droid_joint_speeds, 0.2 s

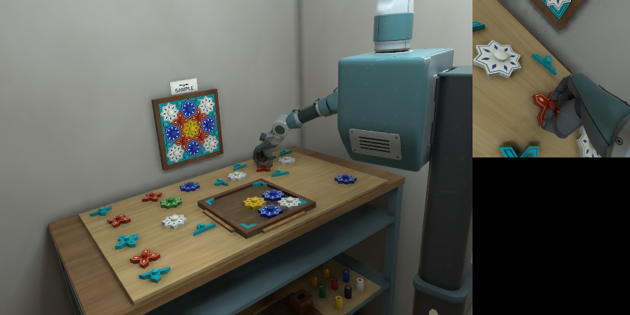R joints 70 42 -96 53 75 -31 24, 704 -329 22, -1 1 -100, 100 -3 -1, 9, tips 18 30 106, 18 64 108, 6 43 74, -10 40 66, -21 39 60. Torso joints 828. Base. Camera -249 774 580, 67 -66 -33, -72 -69 -8

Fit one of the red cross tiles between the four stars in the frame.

[-0.02, -0.02, 0.01, -0.03, 0.01, 0.02, -0.02, 0.91, 0.000, -0.007, 0.005, 0.000, 0.000, 0.000, 0.000, 0.000, 0.000, 0.000, 0.000, 0.000, 0.000, 0.000, 0.000, 0.000, 0.000, 0.000, 0.00]
